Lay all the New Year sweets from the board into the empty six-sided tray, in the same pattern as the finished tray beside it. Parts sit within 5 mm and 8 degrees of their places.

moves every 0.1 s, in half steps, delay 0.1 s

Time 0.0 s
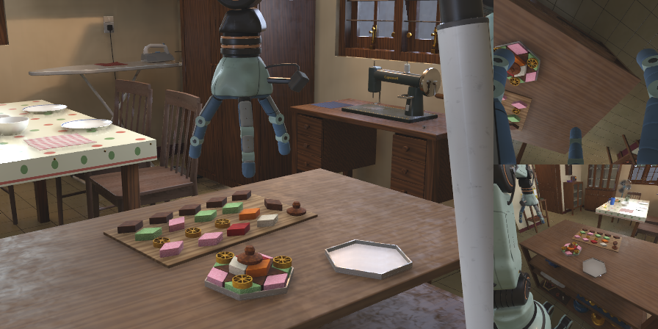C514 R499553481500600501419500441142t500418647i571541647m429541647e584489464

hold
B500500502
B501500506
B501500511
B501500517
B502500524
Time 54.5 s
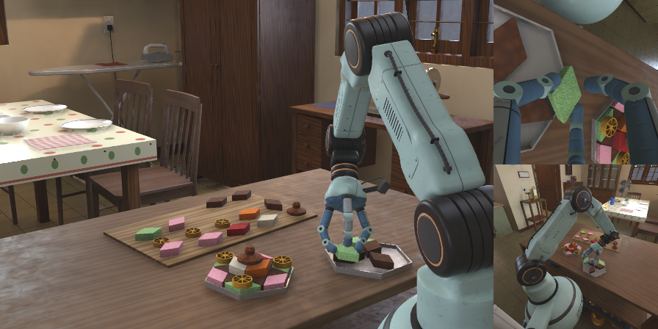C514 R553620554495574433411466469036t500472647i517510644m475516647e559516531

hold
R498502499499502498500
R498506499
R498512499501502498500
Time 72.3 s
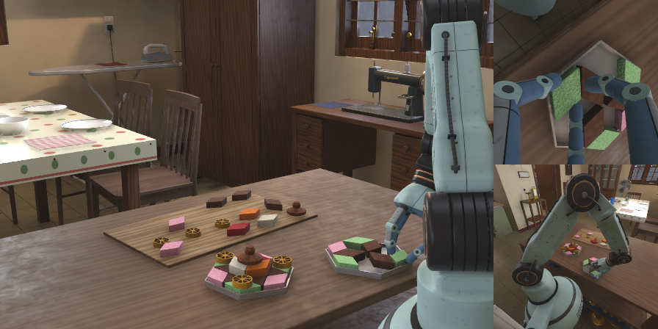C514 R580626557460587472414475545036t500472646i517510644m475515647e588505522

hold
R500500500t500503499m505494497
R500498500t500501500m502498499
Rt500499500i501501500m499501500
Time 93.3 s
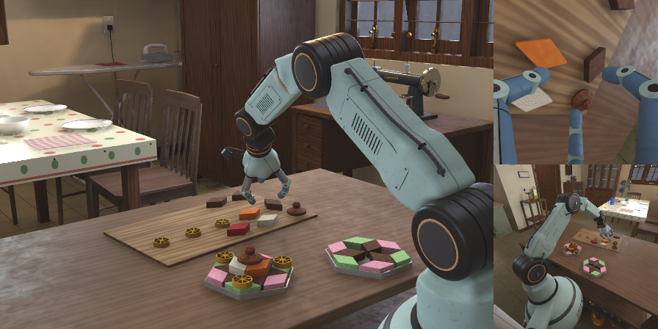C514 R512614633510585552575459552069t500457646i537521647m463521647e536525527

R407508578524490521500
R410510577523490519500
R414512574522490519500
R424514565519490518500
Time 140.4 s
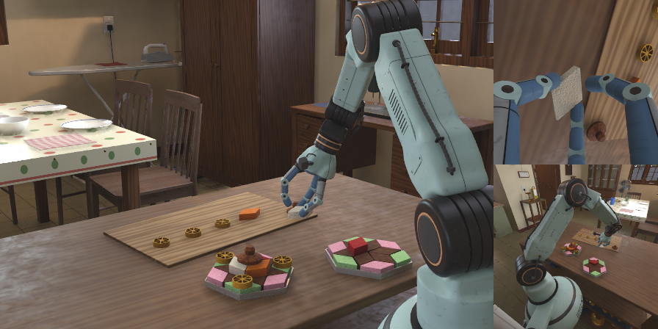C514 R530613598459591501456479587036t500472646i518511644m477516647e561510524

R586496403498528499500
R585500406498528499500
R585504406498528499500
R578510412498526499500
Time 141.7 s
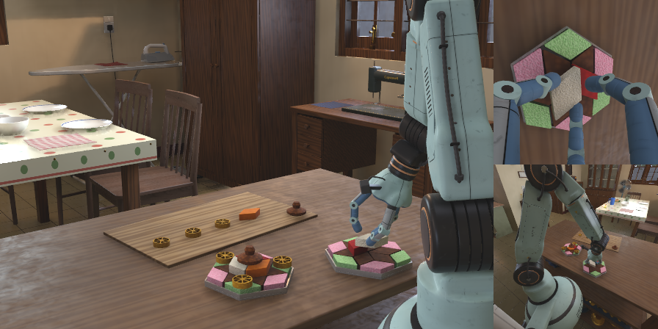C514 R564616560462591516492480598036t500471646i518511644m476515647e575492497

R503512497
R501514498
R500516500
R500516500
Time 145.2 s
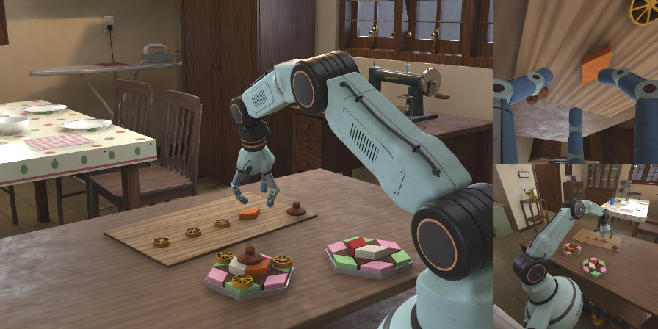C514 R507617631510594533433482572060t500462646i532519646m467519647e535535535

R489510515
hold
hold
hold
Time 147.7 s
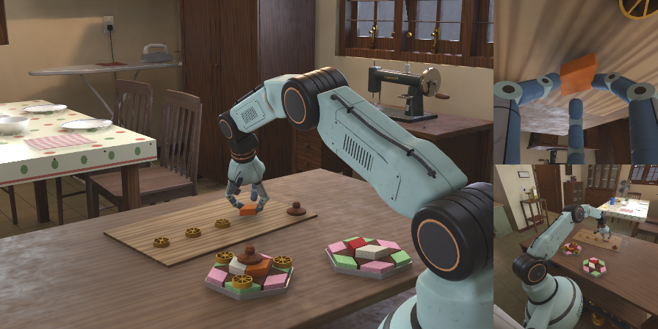C514 R503622635512591539432479571034t500472646i523515646m483510644e533539535

R587466413499560498500
R593480412498564499500
R595486411498566499500
R595490411498566499500i495492497
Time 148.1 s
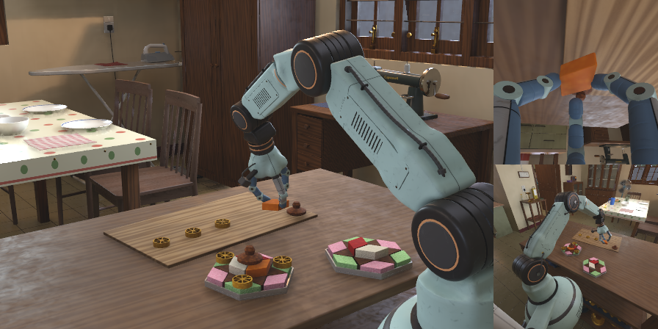C514 R522614617527591530469479593033t500472646i523515646m484510644e537522525

R594492409498566499500
R593496412498566499500
R595498411498568499500
R595502411498568499500
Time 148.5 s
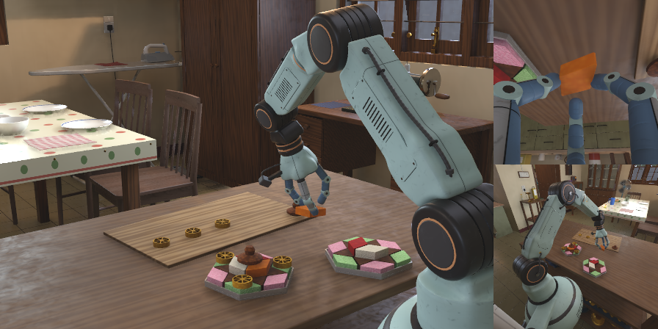C514 R542612597538592514516479597033t500472646i523515646m484509644e543512518

R595504411498566499500i496491498
R591506414498562499500
R583510423498558499500
R568514437498546499500
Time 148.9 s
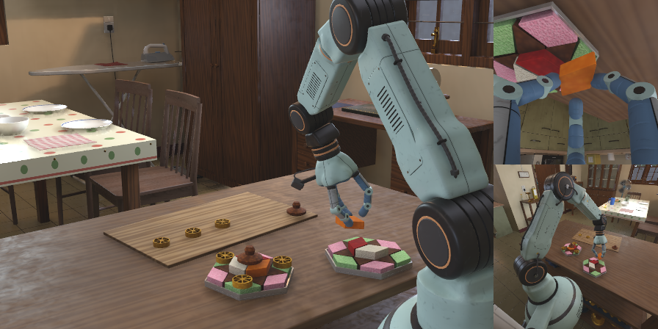C514 R563613578539592494559480578034t500472646i524514647m484509644e552504513

R543516460498530499500
R522512480499516498500
hold
hold
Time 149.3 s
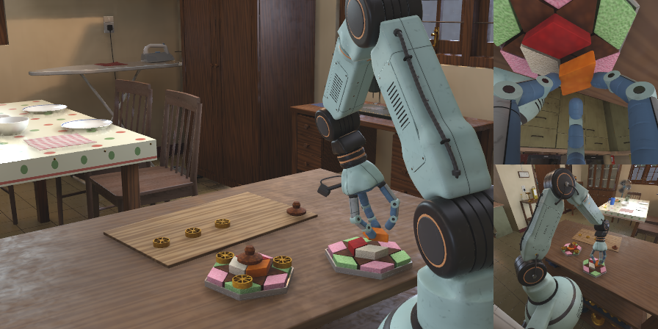C514 R573616568537591484576480562034t500472646i524514647m484510644e557502512

R500500500
hold
R501500502501502502500
R501502504
R503506503501502502500
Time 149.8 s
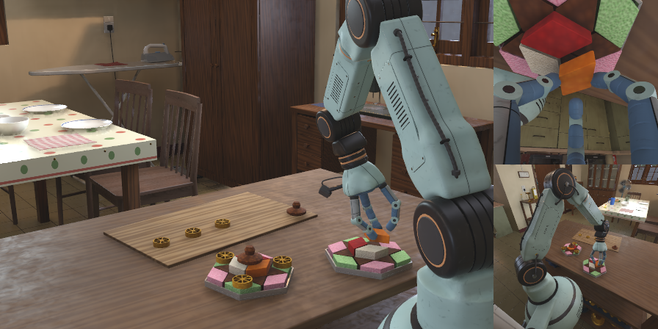C514 R573616568537591484576479561034t500472646i524514647m484510644e557502512

R502512501
R499514498
R498512499
R498508499
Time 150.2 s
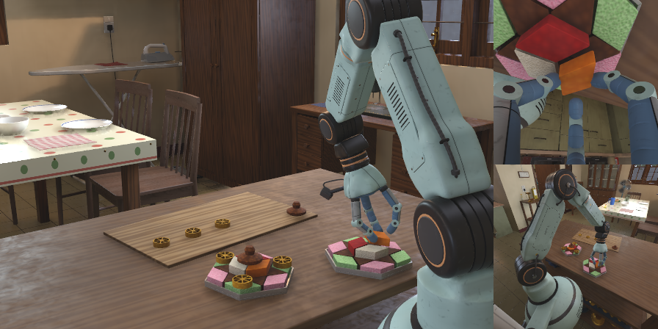C514 R574618568536592484577480560034t500472646i524514647m484510644e557503514

hold
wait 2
Rt500503499i497496498
R500498500t500501500i499500500
Rt500498500i502501500m498501500
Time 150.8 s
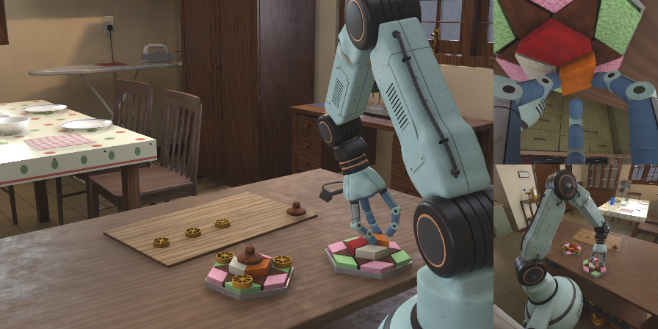C514 R573619568536592484577480560034t500472646i525514647m484510644e557503514

R500496500t500496500i504502500m496502500
R502492499t500491500i508503500m489506502
R502488499t500491500m488507502
R498480501501500502500t500496500i504502500m489506502
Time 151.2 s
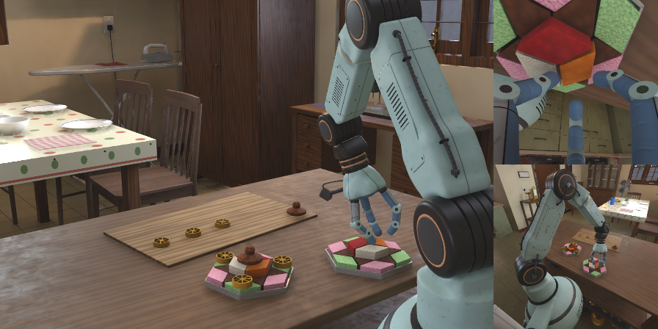C514 R573618568536592484577480560043t500468647i528516647m480511644e557503514

R487470507501498504500i501501499
R453470527503490512500m496502501
R419478546507484519500i499500500
R401488557510480522500
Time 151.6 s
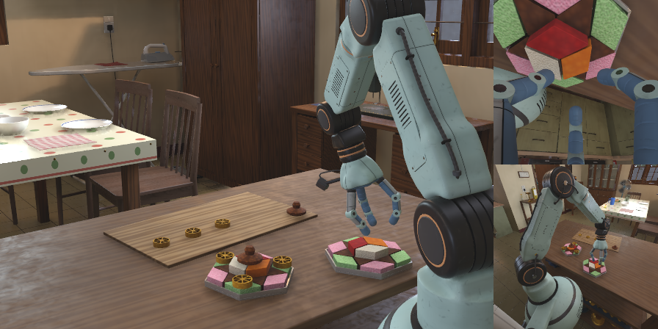C514 R571614569534593485577482561056t500463647i532518647m470517646e557501511

R399492557512478524500
R398494560512478524500
R398498560512478524500
R400502559514478523500
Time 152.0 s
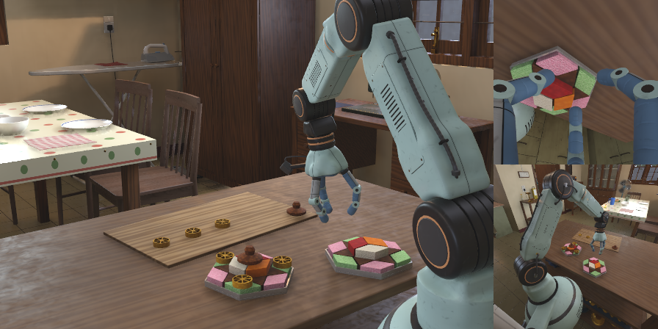C514 R547611583518598498568489573057t500464647i531518647m469518647e552504512

R399502557514478521500
R399504557516480521500
R399506557518480520500
R399508557518478520500
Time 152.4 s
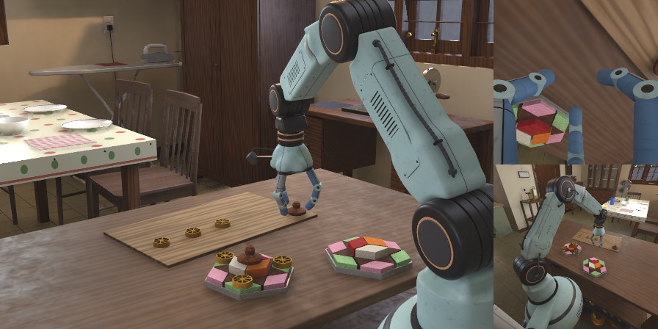C514 R524611596502600509557491582057t500464647i531518647m469518647e546509517

R400510559518478520500
R398514560520478520500
R401518557520478520500
R406524553519480518500
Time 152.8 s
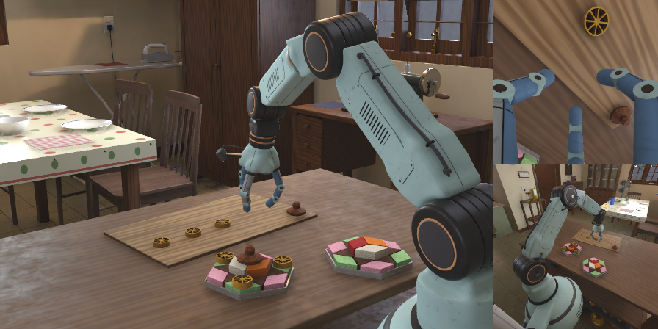C514 R502613609487597521544487589057t500464647i531518647m469518647e540517522

R419530548518484514500
R445530533513490511500
R472526518508494506500
hold
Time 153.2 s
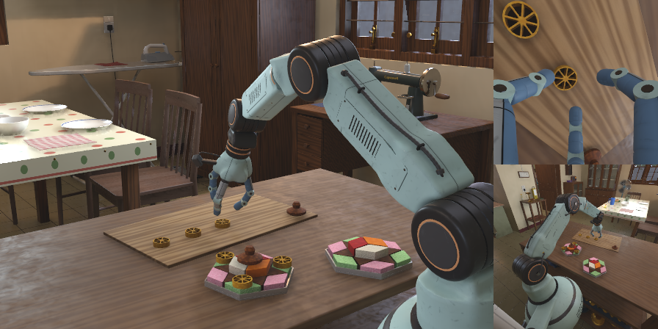C514 R485617618475593529535481592057t500464647i531518647m469518647e534527528

R498504501
R500502500501500502500
hold
hold
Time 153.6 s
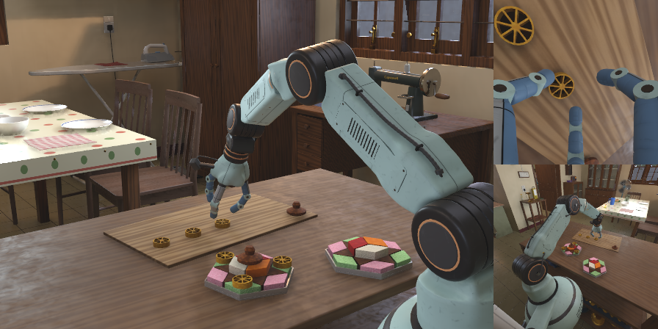C514 R483620619473591530534480592057t500464647i531518647m469518647e534528528

R498508501
R497516503
R497522503
R498524501
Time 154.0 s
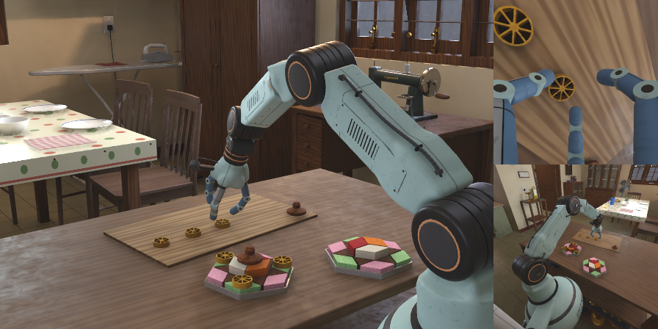C514 R483621620473591530534480592057t500464647i531518647m469518647e534529529

R500522500
R502518499
R502512499
R500504500
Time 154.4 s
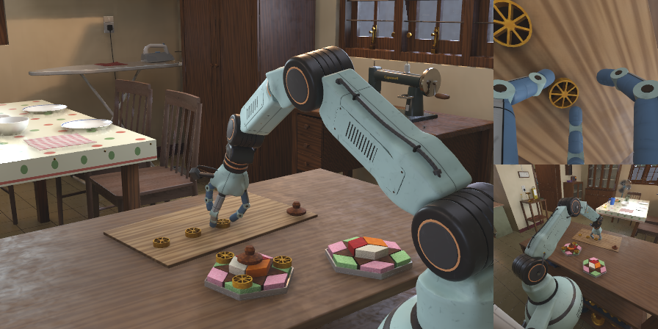C514 R483626620472591530534480592057t500464647i531518647m469518647e533531530

hold
hold
Rt500506500i494497500m505497500
Rt500502500i498499500m502499500
Rt500505499i493496498m506497499
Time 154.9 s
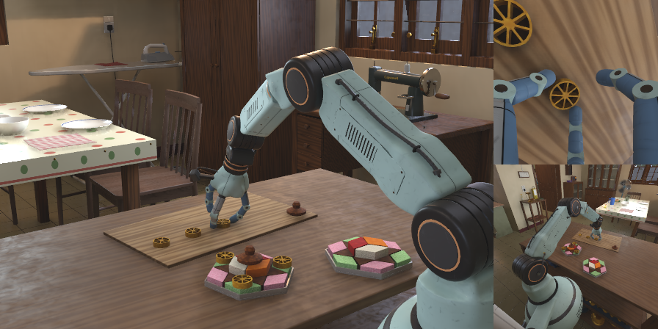C514 R483627620472591530534480592052t500466647i529517647m471517647e533532530

Rt500505500i495497500m504498500
Rm504498500
Rt500501500i497498500m500500501
Rt500501499i499499499m502498499
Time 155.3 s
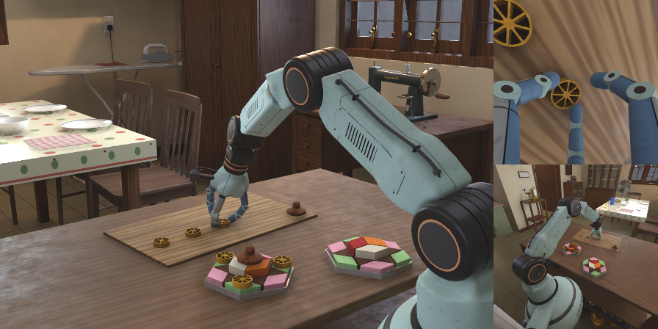C514 R483627620472591530534480592043t500470647i524514647m474516647e533532530

Rt500504499i496497498m506495498
R500498500
R500488500t500505499i496498499m505496498
R505476497
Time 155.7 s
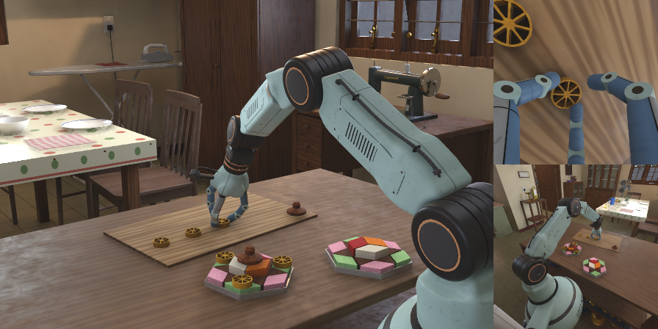C514 R483627620472591530534480592039t500471647i521512645m476515646e533531530

R535460485499502498500
R569450470m503495499
R593456459500504500500
R604472454
